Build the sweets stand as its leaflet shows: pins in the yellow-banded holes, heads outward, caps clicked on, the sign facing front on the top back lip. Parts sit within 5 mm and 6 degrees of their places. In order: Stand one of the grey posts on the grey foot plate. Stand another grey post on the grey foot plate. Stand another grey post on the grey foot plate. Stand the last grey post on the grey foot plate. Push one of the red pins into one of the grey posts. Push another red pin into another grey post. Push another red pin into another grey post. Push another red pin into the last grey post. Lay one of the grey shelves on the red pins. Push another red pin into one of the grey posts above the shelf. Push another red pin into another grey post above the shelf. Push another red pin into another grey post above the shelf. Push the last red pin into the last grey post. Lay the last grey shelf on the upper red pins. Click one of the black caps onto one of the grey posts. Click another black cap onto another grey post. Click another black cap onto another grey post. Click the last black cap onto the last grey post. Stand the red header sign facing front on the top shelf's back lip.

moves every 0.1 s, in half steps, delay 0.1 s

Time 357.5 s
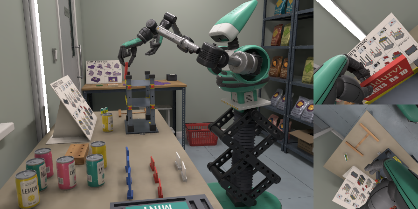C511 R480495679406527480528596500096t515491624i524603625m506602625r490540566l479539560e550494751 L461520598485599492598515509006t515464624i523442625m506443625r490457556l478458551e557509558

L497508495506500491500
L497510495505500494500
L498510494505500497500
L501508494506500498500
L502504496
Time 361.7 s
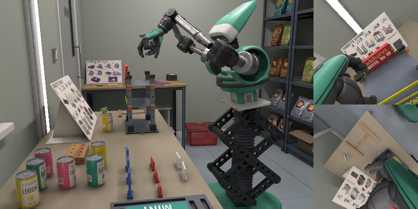C511 R480495679406527480528596500096t515491624i524603625m506602625r490540566l479539560e549495751 L490510600493600499599507510049t515485624i524421625m506421625r490460566l479461560e567506548

hold
hold
hold
hold
hold
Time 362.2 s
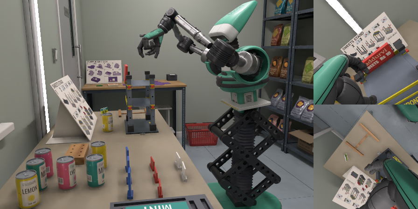C511 R480495679406527480528596500096t515491624i524603625m506602625r490540566l479539560e549495751 L490509600493600499599507510049t515485624i524421625m506421625r490460566l479461560e567506548

hold
hold
hold
hold
hold
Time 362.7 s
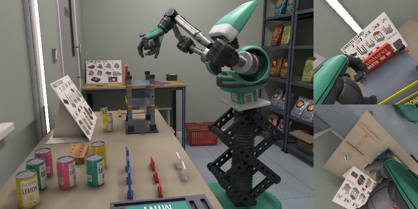C511 R480495679406527480528596500096t515491624i524603625m506602625r490540566l479539560e549495751 L490509600493600499599507510049t515485624i524421625m506421625r490460566l479461560e567506548

done
